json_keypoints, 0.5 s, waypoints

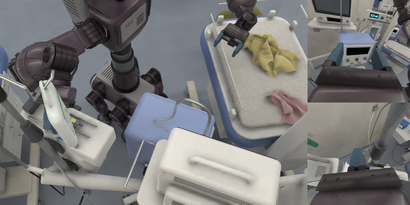R 442 -689 835, 39 -79 -48, -90 -45 0, 0. L 627 -1 614, -1 -100 0, -100 1 0, 75. Camera 829 -775 1507, -28 39 -88, 80 60 1
{"right": {"points": [395.1, -594.2, 892.0, 451.4, -684.1, 835.0, 433.5, -693.0, 834.9]}, "left": {"points": [627.8, 119.4, 613.8, 579.2, -0.1, 614.2, 674.3, -1.0, 614.5]}}

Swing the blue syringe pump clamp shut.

{"right": {"points": [392.2, -561.9, 899.1, 449.0, -651.1, 841.5, 431.2, -660.2, 841.5]}, "left": {"points": [628.7, 118.6, 614.0, 580.1, -0.8, 614.5, 674.4, -2.0, 614.6]}}
